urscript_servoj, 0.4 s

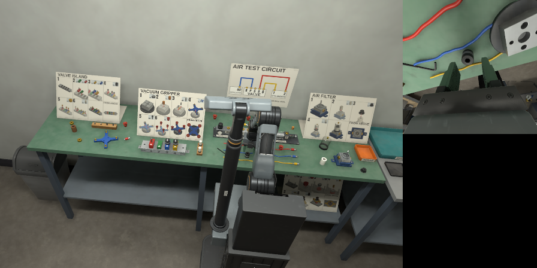R joints -1 28 117 0 35 12, 463 6 63, 0 0 -100, -20 -98 0, 46. Torso joints 532. Base. Camera -792 256 1323, 73 3 -68, 9 -99 5
servoj([-0.0144, 0.4905, 2.0364, 0.0051, 0.6152, 0.2073])
rq_move(130)
set_torso([0.532])
set_base([0.000, 0.000, 0.0000])

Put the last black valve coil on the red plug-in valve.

servoj([-0.0247, 0.5184, 2.0359, 0.0053, 0.5874, 0.2173])
set_base([0.000, 0.000, 0.0003])
